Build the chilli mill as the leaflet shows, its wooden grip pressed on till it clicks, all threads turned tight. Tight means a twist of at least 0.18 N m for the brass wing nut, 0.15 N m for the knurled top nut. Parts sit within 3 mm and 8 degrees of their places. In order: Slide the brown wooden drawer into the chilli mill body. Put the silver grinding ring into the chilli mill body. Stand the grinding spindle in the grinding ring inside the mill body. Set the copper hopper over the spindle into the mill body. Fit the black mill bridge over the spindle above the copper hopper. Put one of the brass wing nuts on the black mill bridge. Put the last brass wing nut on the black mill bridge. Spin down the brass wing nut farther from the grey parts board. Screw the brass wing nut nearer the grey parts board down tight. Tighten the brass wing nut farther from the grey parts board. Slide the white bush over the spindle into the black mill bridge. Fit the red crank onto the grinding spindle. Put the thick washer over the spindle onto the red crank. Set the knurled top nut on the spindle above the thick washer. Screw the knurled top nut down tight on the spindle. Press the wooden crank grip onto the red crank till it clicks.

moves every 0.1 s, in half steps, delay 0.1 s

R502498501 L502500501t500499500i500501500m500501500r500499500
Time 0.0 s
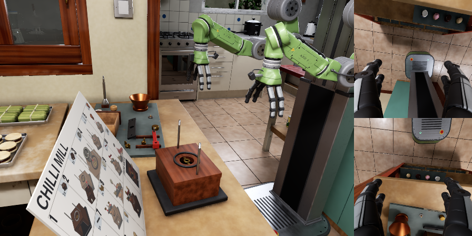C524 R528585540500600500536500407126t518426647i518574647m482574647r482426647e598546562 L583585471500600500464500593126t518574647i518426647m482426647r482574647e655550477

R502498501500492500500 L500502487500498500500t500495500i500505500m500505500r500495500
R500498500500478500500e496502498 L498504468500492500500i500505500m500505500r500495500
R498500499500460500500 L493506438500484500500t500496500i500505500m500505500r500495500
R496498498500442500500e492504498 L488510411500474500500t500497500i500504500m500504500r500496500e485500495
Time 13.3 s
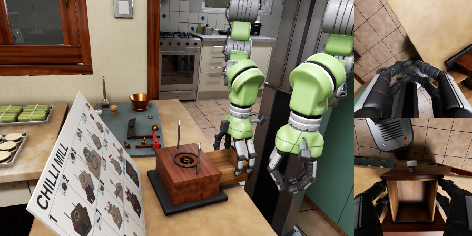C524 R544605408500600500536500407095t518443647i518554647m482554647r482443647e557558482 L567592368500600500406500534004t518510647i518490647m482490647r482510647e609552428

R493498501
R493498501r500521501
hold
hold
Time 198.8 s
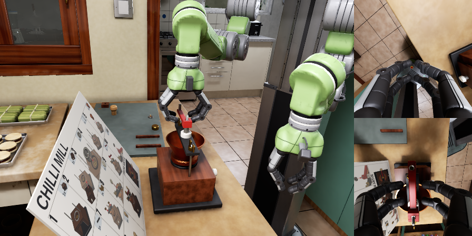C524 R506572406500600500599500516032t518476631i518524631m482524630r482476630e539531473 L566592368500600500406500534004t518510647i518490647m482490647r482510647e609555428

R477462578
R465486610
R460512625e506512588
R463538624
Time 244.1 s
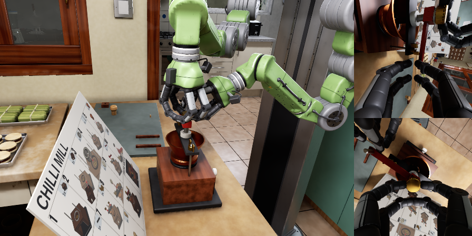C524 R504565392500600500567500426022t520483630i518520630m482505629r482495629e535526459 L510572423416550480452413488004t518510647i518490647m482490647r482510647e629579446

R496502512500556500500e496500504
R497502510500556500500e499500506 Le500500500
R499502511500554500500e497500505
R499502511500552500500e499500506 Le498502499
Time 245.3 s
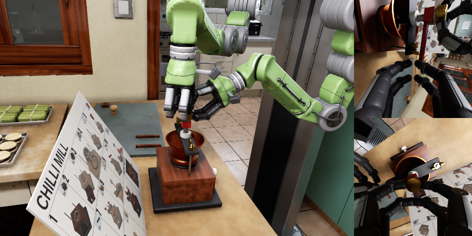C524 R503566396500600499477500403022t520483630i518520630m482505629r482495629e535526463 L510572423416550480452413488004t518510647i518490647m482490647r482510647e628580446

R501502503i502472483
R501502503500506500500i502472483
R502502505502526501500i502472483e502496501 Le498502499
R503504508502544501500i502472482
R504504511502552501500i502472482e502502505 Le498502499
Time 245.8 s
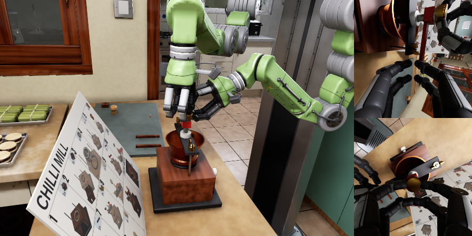C524 R503566396500600500466500406022t520483630i518520630m482505629r482495629e535526463 L510572423416550480452413488004t518510647i518490647m482490647r482510647e628580446

R505504512500552500500i502472483e502504505
R506504510500552500500i502472483e504500506 Le500500500
R506504510500552500500i502472483e502502505
R507504508500552500500i502472482e501506503
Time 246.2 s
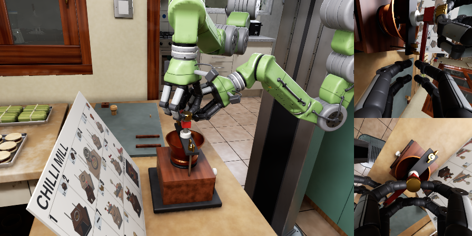C524 R504566398500600500434500425022t520483630i518520630m482505629r482495629e536526464 L510572423416550480452413488004t518510647i518490647m482490647r482510647e628580446

R507504508500552500500i502472482
R507504508502552501500i502472482
R505504507503546499500i502472482
R504504504i503472482
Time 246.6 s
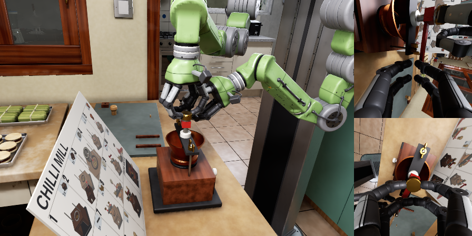C524 R505566399500600500412500453022t520483630i518520630m482505629r482495629e536528465 L510572423416550480452413488004t518510647i518490647m482490647r482510647e628580446

R501504503500508500500i503472483
Ri503472483
Ri503472483
R501498503500500500500i503472483
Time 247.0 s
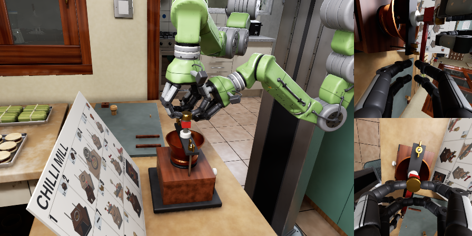C524 R505566399500600500409500459022t520483630i518520630m482505629r482495629e536528465 L510572423416550480452413488004t518510647i518490647m482490647r482510647e628580446

Ri503472482
Ri503472482
Ri503472483
Ri503472483
Rt498518489i503472483
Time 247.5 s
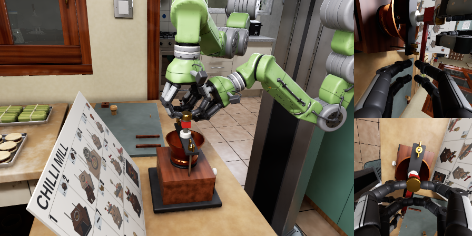C524 R505566399501600500409500459022t520482630i518520630m482505629r482495629e536528465 L510572423416550480452413488004t518510647i518490647m482490647r482510647e628580446

Ri500472482r500523482
Rm500478482r500522482
Rt501516491i500477486m500482486r500518486
Rt501507497i500490496m500494496r500506496
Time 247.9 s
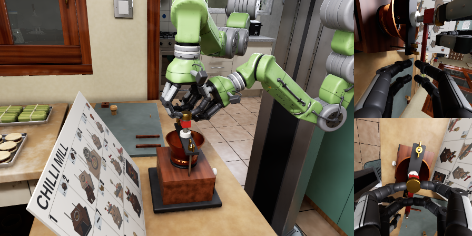C524 R505565399501600500409500459022t516482630i518520630m482505629r482495629e536528465 L510572423416550480452413488004t518510647i518490647m482490647r482510647e628580446

Rt501500500i500500501m500503500r500497500
Rt500498500i500501500m500504500r500496500
Rt500498500i500501500m500505500r500496500
Rt500498500i500502499r500497500
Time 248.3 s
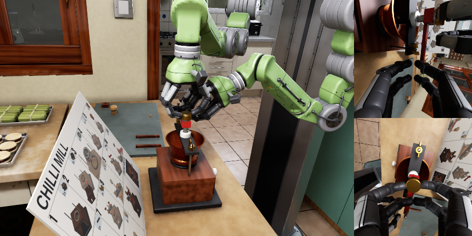C524 R505565399501600500409500459025t517481631i518521631m482507629r482492629e536528465 L510572423416550480452413488004t518510647i518490647m482490647r482510647e628580446

Rt500495500i500505499m500506500r500494500
Rt500489501i500510500m500516501r500484501
Rt501491501i500507500m500516501r500484501
Rt501497500i500502500
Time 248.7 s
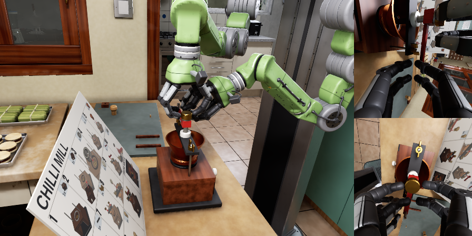C524 R505566399501600500409500459040t517472631i518528630m482519630r482481630e536528465 L510572423416550480452413488004t518510647i518490647m482490647r482510647e628580446

Rt501503499i500498500
Ri500496500m500501500
Ri500497500
Rt500501500r500501500
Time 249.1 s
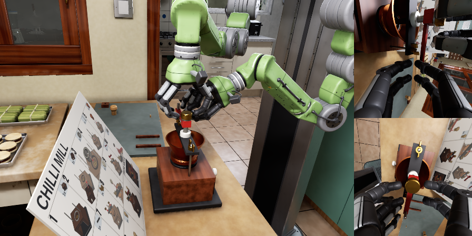C524 R505566399501600500409500459039t518473631i518528630m482527630r482473630e536528465 L510572423416550480452413488004t518510647i518490647m482490647r482510647e628580446

R501498503500494500500
R496500500502458501500
R489504495501412503500
R488504492499386502500
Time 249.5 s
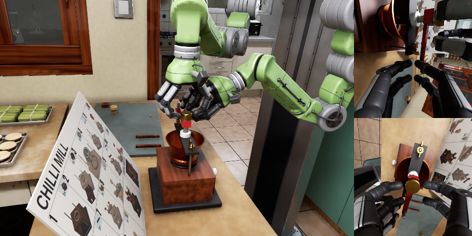C524 R505566398500600501418501442036t518474631i518526630m482527630r482474630e536526464 L510572423416550480452413488004t518510647i518490647m482490647r482510647e628580446

R490500488500380500500
R494496486500378500500
R499496484498378499500e497464492 Le498502499
R503498486497378501500e501466494 Le498504499
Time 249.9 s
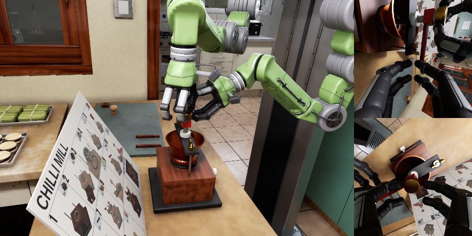C524 R503566396500600501480501402036t518474631i518526630m482527630r482474630e535522463 L510572423416550480452413488004t518510647i518490647m482490647r482510647e628580446

R507496486497378501500e502478492
R511496487499378502500e503490490
R514496489500380500500e503494490
R514496494500380500500e505498494
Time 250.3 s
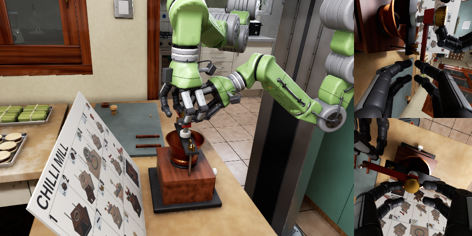C524 R504566392500600499562500421036t518474631i518526630m482527630r482474630e536517462 L510572423416550480452413488004t518510647i518490647m482490647r482510647e628580446

R515498496500384500500e506498496
R512498499499420502500e504498497
Re501498498
R503498504500494500500
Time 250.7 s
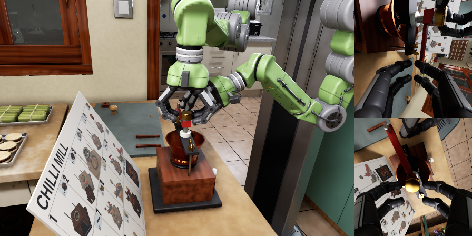C524 R506566390500600499599500487036t518474631i518526630m482527630r482474630e537517461 L510572423416550480452413488004t518510647i518490647m482490647r482510647e628580446

hold
hold
Rt500502500i500498500m500498500r500502500
R501500503t500504500i500495500m500495500r500505500
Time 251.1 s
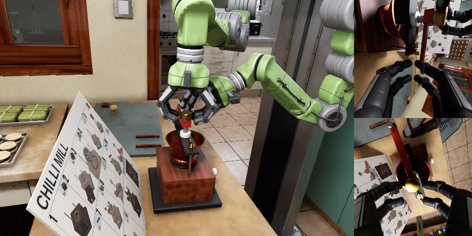C524 R507566390500600499599500488036t518474631i518526630m482526630r482474630e537516461 L510572423416550480452413488004t518510647i518490647m482490647r482510647e628580446

Rt500504500
Rt500504500i500495500m500496500r500505500
Ri500495500m500496500r500505500
Rt500502500i500495500m500496500r500505500
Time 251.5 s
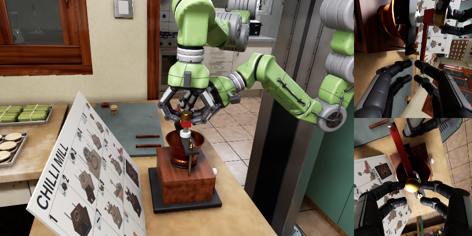C524 R507566390500600499599500487026t518479631i518520630m482521630r482480630e537516461 L510572423416550480452413488004t518510647i518490647m482490647r482510647e628580446

Rt500498499i500501500m500496500r500505500
Rt500498500i500501500m500496501r500505500
Rm500496500r500505500
Rm500495500r500505500
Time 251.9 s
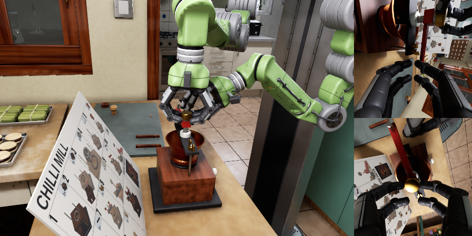C524 R507566390500600499599500487027t518477631i518520631m482516631r482486630e537516461 L510572423416550480452413488004t518510647i518490647m482490647r482510647e628580446

Rm500495500r500505500
Rm500495500r500505500
Rm500495500r500505500
Rm500495500r500505500
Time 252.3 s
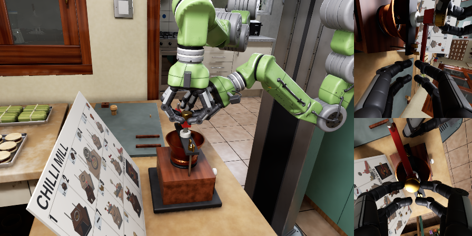C524 R507566390500600499599500487027t518477631i518520631m482510631r482492631e537516461 L510572423416550480452413488004t518510647i518490647m482490647r482510647e628580446

Rm500495500
Rt500504500i500499500m500499500r500501500
Rt500511496i500489495m500491494r500509494
Rt500505500i500498500m500497500r500502500
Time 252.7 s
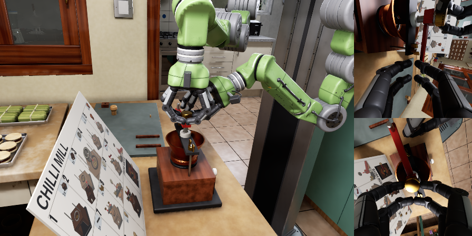C524 R507566390500600499599500487022t518481631i518519630m482507630r482495630e537516461 L510572423416550480452413488004t518510647i518490647m482490647r482510647e628580446

Rt500507498i500493497m500493496r500507496
Rt500513494i500483491m500483489r500516489
Rt500518488i500474482m500476480r500524479
Rt500518488i500473482m500475480r500525479
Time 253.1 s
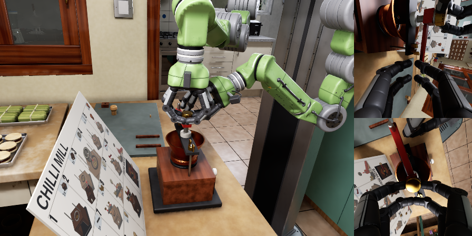C524 R507566390500600499599500487020t518483631i518519630m482506630r482495630e537517461 L510572423416550480452413488004t518510647i518490647m482490647r482510647e628580446

Rt500519488i500471481m500474479r500526479
R501498503
Rm500475480
R501500503
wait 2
R500502504
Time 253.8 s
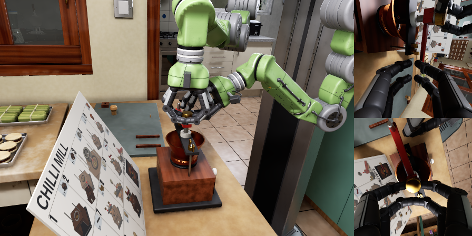C524 R507566390500600499599500487020t518483631i518519630m482506630r482496630e537517461 L510572423416550480452413488004t518510647i518490647m482490647r482510647e628580446

R500502504500502500500
R501502503500506500500
R499500502500520500500
R497498501500536500500
R495498502500548500500
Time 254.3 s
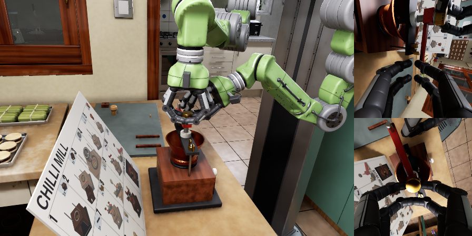C524 R506566390500600500598500478020t518483631i518519631m482506630r482496630e537517460 L510572423416550480452413488004t518510647i518490647m482490647r482510647e628580446

R494498504500552500500
R495498506500554500500
R494498508500554500500
R494498508500552500500
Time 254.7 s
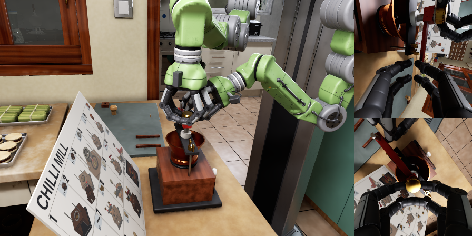C524 R505566390500600500586500448020t518483631i518519631m482506630r482496630e536519460 L510572423416550480452413488004t518510647i518490647m482490647r482510647e628580446

R494498508500552500500
R496498509500552500500
R497498510500552500500
R497498510498552499500
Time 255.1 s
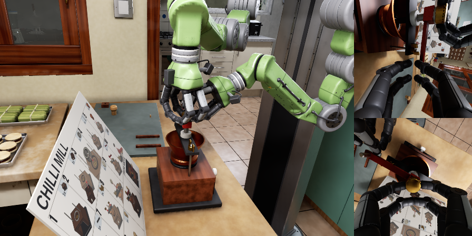C524 R504566392500600500557500418020t518483631i518519631m482506630r482496630e535521460 L510572423416550480452413488004t518510647i518490647m482490647r482510647e628580446

R496498512500554500500
R499498511500554500500
R499498511500552500500e498508504
R499498511500552500500e500506504
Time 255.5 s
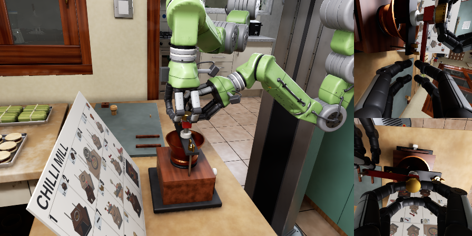C524 R503566393500600500522500402020t518483631i518519631m482506630r482496630e535524461 L510572423416550480452413488003t518510647i518490647m482490647r482510647e628580446

R501498512500552500500e500506504
R502498510500552500500
R502498510500550500500
R503498508500534500500 Lt500501500
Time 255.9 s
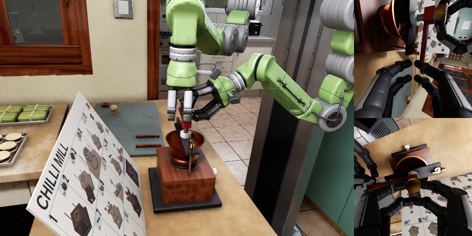C524 R503566395500600500490500401020t518483631i518519631m482506630r482496630e535525462 L510572423416550480452413488003t518510647i518490647m482490647r482510647e628580446

hold
hold
R502496505500516500500e502494501 Le498502499
R505496507502534501500
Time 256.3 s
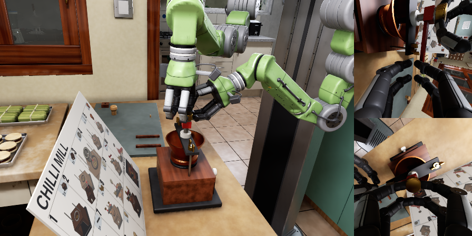C524 R503566395500600500474500403020t518483631i518519631m482506630r482496630e535526462 L510572423416550480452413488003t518509646i518490647m482490647r482510647e628580446

R504496509501542503500i499471480e504494504 Lt500502501e496502500
R505496507499540502500i499471481e502494505
R504496506500526500500i499471480e500492504
Ri499471480
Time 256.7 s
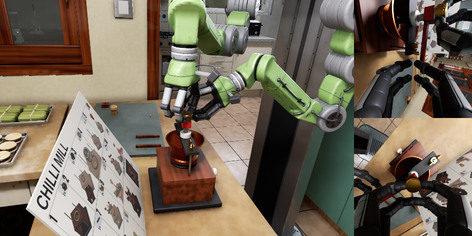C524 R503566396500600500449500414020t518483631i518519631m482506630r482496630e536525463 L510572423416550480452413488003t518509646i518490647m482490647r482510647e628580446

Ri499471480 Lt500503501
Ri498471480
R503496504498504499500i498471480
R504496506498518499500i498471480
